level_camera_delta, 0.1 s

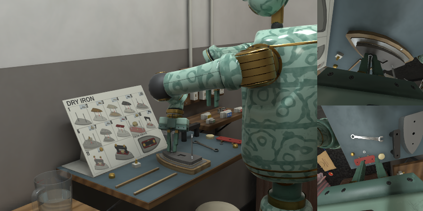R 226 343 1641, 0 100 -2, -75 1 67, 28. L 39 471 1417, -11 92 -38, 96 0 -30, 12. Base. Camera 525, -1 21 98, 100 3 0

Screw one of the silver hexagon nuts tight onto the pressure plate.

R500500500 L499500499501557499496 B500500500
